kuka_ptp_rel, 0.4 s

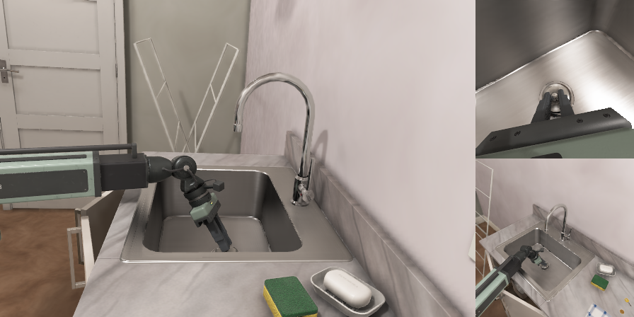R joints 78 96 -19 -64 36, 129 -729 781, -19 -49 -85, -94 35 1, 19. Torso joints 499. Camera -833 -579 1375, 93 -16 -32, -15 -99 7

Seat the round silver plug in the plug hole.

PTP_REL {A1 0.56, A2 7.4, A3 2.02, A4 -1.56, A5 -1.80}
GRIP(0.4)
